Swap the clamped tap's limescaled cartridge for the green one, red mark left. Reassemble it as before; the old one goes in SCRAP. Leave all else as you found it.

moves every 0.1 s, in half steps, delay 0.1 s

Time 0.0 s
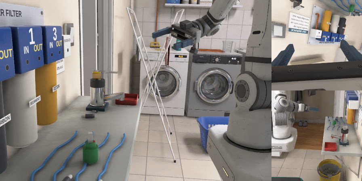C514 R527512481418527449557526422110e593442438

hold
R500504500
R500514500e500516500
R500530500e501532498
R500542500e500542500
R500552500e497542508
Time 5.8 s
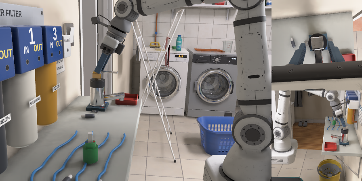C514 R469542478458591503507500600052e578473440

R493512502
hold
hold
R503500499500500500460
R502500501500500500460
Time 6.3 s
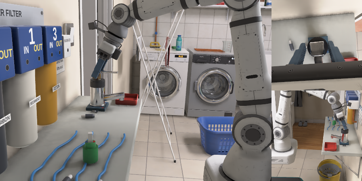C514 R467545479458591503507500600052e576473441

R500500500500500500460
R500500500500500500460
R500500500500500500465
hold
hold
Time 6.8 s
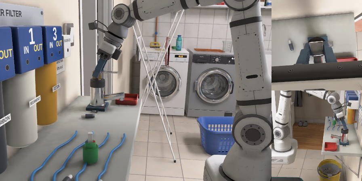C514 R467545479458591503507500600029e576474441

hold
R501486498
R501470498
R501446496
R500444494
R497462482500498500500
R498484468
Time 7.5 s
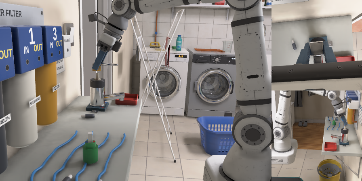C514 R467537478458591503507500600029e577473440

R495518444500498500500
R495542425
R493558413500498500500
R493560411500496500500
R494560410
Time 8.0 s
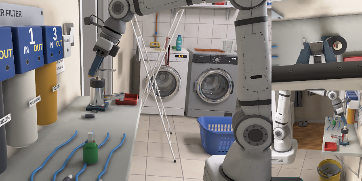C514 R465543462458591503506500600029e579473437

R494560410500496500500
R494560410
R493560411497496501500
R493560418
R493558430
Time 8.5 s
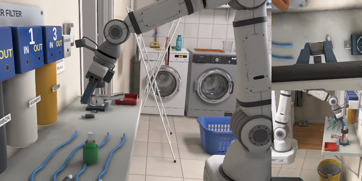C514 R463559438458591501503500600029e576473434

R496558454
R500554481500498500500
R501540498
R500522500
R502508501
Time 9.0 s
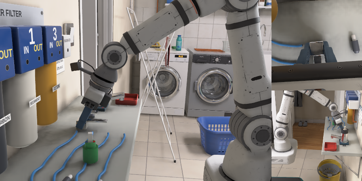C514 R463573428457590500501500600029e569475432

hold
hold
R500500500500500500500
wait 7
R500500500500500500517
hold
hold
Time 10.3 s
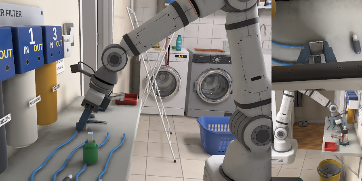C514 R463574428457590500501500600038e569475432

hold
hold
R504494499
R510484501501500498528
R518462504
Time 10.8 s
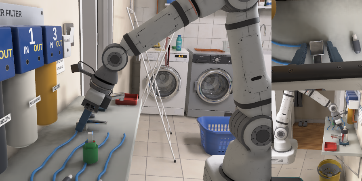C514 R464573428458591501501500600055e571474432

R522440509
R522424524500502500500
R514414540
R508414553498502499500
R507418561500502500500
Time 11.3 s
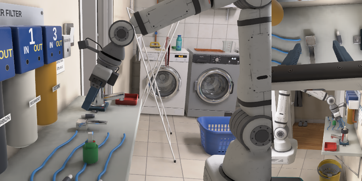C514 R468555434458591501502500600074e580472433

R508430572501504498500
R508446585501504498500
R509466595
R511482602500502500500
R511494602500504500500
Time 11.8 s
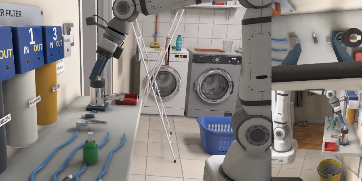C514 R470541456458591501505501600074e585472435

R507502601
R502512583503502499500
R495528561
R484540535
R480546515500502500500
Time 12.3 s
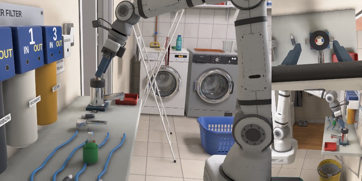C514 R470544478459591502506500600074e580473439

R480542502
R485532499
R491522501
R496508501
hold
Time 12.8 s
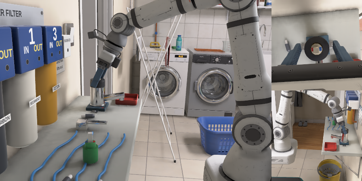C514 R466553479459591503507500600074e574474442

R500498500500500500460
R500500500500500500460
R500500500500500500460
R500500500500500500460
R500500500500500500460
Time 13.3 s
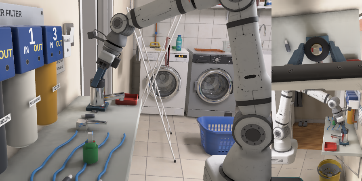C514 R466553479459591503507500600055e574474442

R500500500500500500490
R500500500500500500490
R500500500500500500490
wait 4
R500486500
R502472501
R503456499
R500448500
R501440498
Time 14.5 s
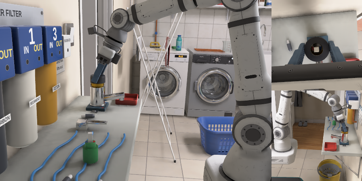C514 R466548479459591503507500600054e575474441

R504442495
R513454479
R525468462500502500500
R536494442
R540524435500502500500
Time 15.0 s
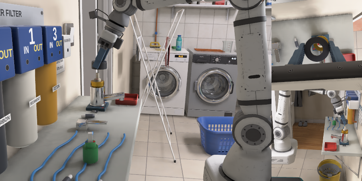C514 R469535475459591503508500600054e580473438

R536558440500504500500
R531580451
R526592458498504499500
R526594460
R523592461500502500500
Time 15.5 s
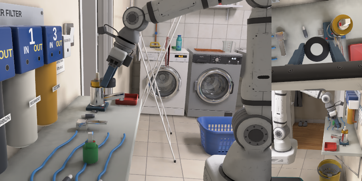C514 R478551460459591504511500599054e590472434

R519586466500502500500
R513574479
R504558493
R500538500
R500522500
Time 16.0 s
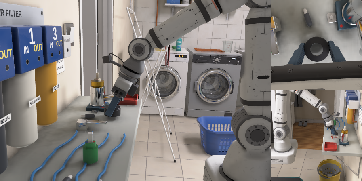C514 R482572453459591505512500599054e587472434

hold
hold
hold
R500500500
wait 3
R500500500500500500517
hold
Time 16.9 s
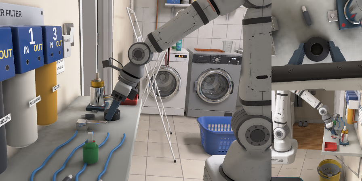C514 R482574453459591505512500599054e585472435

hold
hold
hold
hold
R502496501
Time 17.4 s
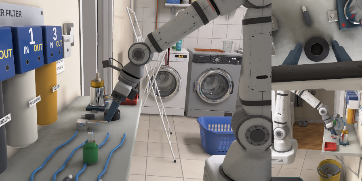C514 R482574453459591505512500599071e585472435

R506488500
R515474499500502500500
R522452497
R523438501499510497495
R511438512496530494500
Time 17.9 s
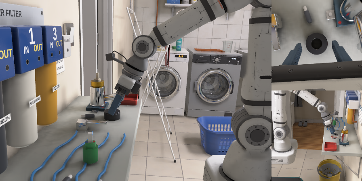C514 R486566453459591505514500599071e591472434

R497446522492548491500
R487454525489556490500
R483460526489560490500
R482462528489562490500
R482462528490560491500
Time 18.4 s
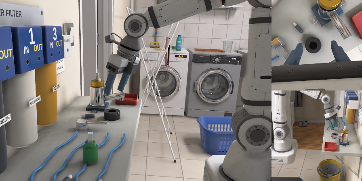C514 R484553459471595514557505582066e591472434

R483462526490560491500
R483462526489562490500
R481464525489562490500
R481468525488560492500
R479474527487560494500
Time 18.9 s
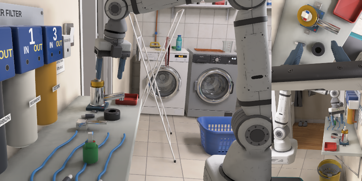C514 R479543466489598515592505538066e578473436

R475480530487560494500
R473486531487560496500
R470492534488560498500
R470496534487560500500
R470508532487556500500
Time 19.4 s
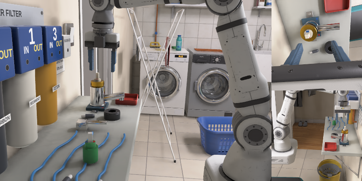C514 R472539474499600507598502483066e564477442

R475526525489544501500
R482540515494530500500
R491548508
R499548504500504500500
R502540501
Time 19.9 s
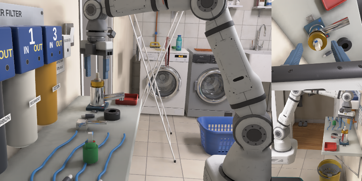C514 R467548479500600500589500455066e555481447

R501528498500500500460
R498512499500500500460
R500502500500500500460
R502498501499500502460
R499498502499498502460
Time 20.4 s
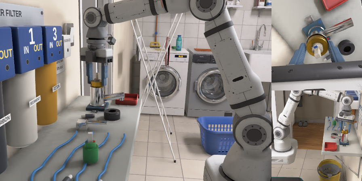C514 R468553479501600500589499454048e555481447

R497498503500498500490
R497498503500500500490
R497498503500500500490
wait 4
R497498501500456500500
R500498500500412500500
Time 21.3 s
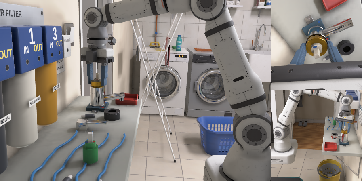C514 R468553479500600500590500457048e555481447

R500498500500394500500
R500498500499392502500
R499498502499392502500
R499498502499392502500
R497498501499394502500
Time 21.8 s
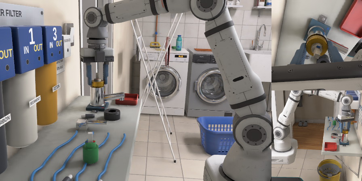C514 R468553479501600500586499550048e555481447

R497498501499394502500
R498496499499392502500
R498496499499392502500
R498496499499392502500
R498496499499392502500
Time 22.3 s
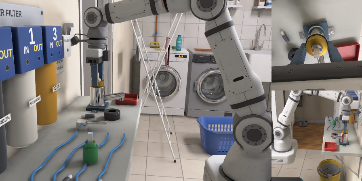C514 R468553479501600501506499600048e555481447

R498496499497394501500
R498496499497394501500
R498496499497392501500
R498496499497392501500
R499496497497392501500
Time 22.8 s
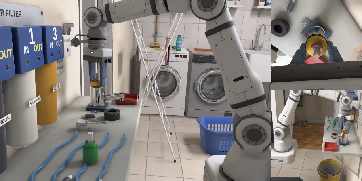C514 R468553479500600501420500560048e555481447

R499494497498394499500
R499494497498394499500
R499494497498400499500
R499494497500436500500
R499494497500476500500
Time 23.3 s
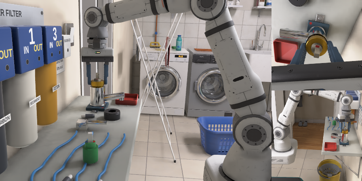C514 R468553479500600500404500472048e555481447

hold
hold
R501498498500500500510
R501500498500508500509
R501500498500544500500
R501500498500584500500
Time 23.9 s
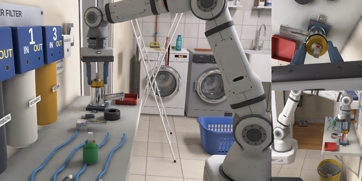C514 R468553479500600500405500469048e555481447

R500500500500604500500
R500500500500608500500
R500500500500608500500
R500500500500608500500
R500500500498606499500
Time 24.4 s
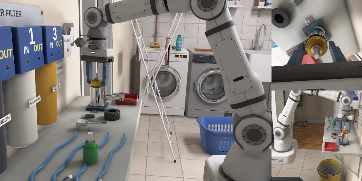C514 R468553479500600500416500554057e555481447

R500500500498606499500
R499500502500608500500
R500498500500608500500
R502498501500606500500
R502500501501606498500
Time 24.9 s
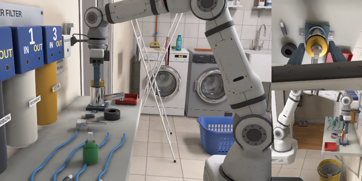C514 R468553479500600500499500600057e555481447

R500500500498608499500
R498500499498608499500
R500498500500608500500
R500500500500606500500
R501500498500606500500
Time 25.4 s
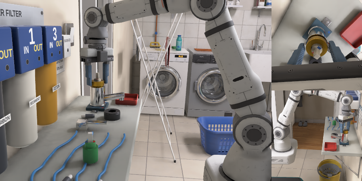C514 R468553479500600500588500548057e555481447

R502500501500608500500
R500500500500608500500
R500498500500600500500
R500500500500562500500
R500500500500524500500
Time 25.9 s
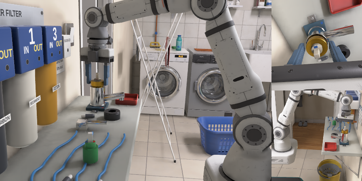C514 R468553479500600500593500464057e555481447

hold
R500498500500500500460
R500500500500498500460
R500500500500498500460
R500500500500500500460
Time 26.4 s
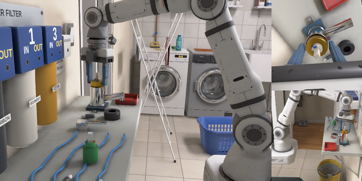C514 R468553479500600500589500454052e555481447

R500500500500500500490
R500500500500500500490
R500500500500492500490
R500498500500456500500
R500498500500416500500
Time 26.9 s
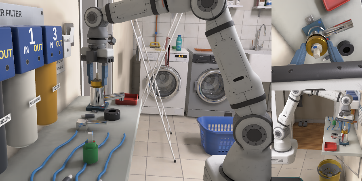C514 R468553479500600500591500460048e555481447

R500498500500398500500
R500498500500394500500
R500496500500392500500
R500496500500392500500
R500496500500394500500
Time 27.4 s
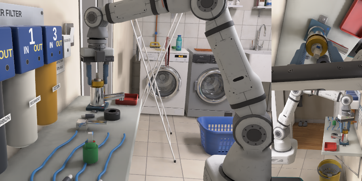C514 R468553479500600500586500550048e555481447

R500496500500394500500
R500496500499392502500
R500496500499392502500
R500496500499392502500
R500496500499392502500
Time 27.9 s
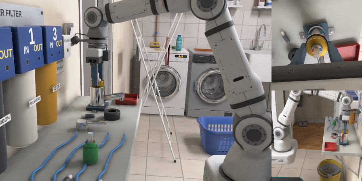C514 R468553479500600500506500600048e555481447

R500496500499394502500
R500496500500394500500
R500494500500392500500
R500494500500392500500
R500494500500392500500
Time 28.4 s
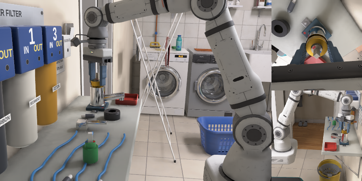C514 R468553479500600500420500560048e555481447

R500494500500394500500
R500494500499394502500
R500494500499400502500
R500494500500436500500
R500494500500476500500
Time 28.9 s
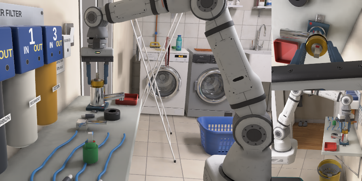C514 R468553479500600500404500472048e555481447

hold
hold
R500496500500500500510
R500500500500508500509
R500500500500544500500
R500500500500584500500
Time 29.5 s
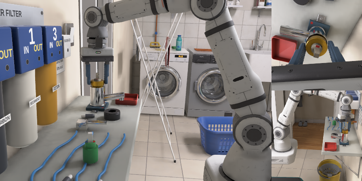C514 R468553479500600500404500473056e555481447

R500500500500604500500
R500500500500606500500
R502502501500606500500
R502502501500608500500
R500500500500608500500
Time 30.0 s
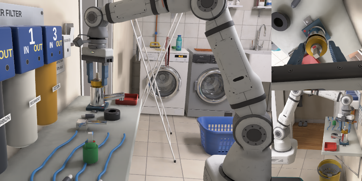C514 R468553479500600500421500562057e555481447

R500498500498606499500
R500500500498606499500
R500500500500608500500
R501500498501608498500
R501498498500606500500
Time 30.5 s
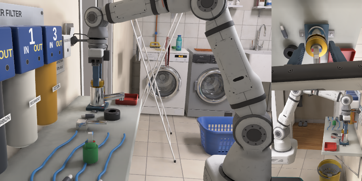C514 R468553479500600500509500600057e555481447

R500500500500606500500
R500500500500608500500
R500500500498608499500
R500498500498606499500
R502498501500606500500
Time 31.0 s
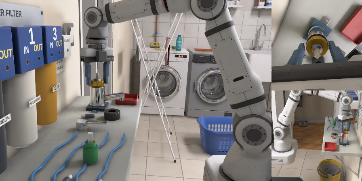C514 R468553479500600500588500548057e555481447

R500500500500608500500
R500500500500608500500
R500500500500600500500
R500500500500564500500
hold
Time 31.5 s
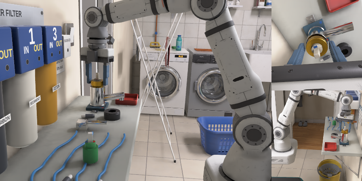C514 R468553479500600500590500456057e555481447

hold
R500500500500500500460
R500500500500500500460
R500500500500500500460
R500498500500498500490
